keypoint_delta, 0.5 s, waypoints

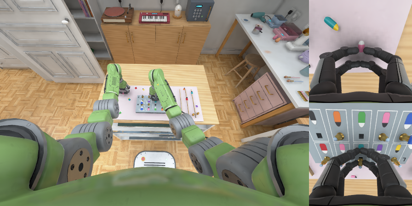R 11 730 448, 0 100 3, -100 0 -2, 0, tips 18 -7 146, 18 6 146, -18 12 147, -18 -13 147. L -257 770 533, 1 100 3, -100 0 9, 8, tips 18 13 131, 18 -11 131, -18 -6 130, -18 6 130. Base. Camera 788, 0 88 48, 100 0 0

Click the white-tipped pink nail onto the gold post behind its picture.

R535473541503500494503500494t500502499i500496499m500494498r500506498 L500500500508499499492499500t500494496i500508496m500507496r500493496 B500500500
